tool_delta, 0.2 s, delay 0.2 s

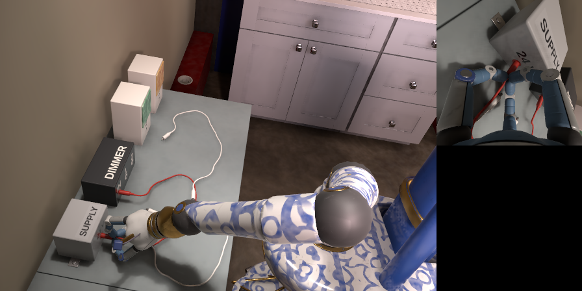R -161 871 546, -71 67 19, -10 -37 92, 4, tips 0 -12 132, 7 4 130, -8 6 132. Base. Camera 904, 8 70 71, 99 -11 0

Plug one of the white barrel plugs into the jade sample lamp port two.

R499499499500500500523t500490501i511507503m489505500 B500500500
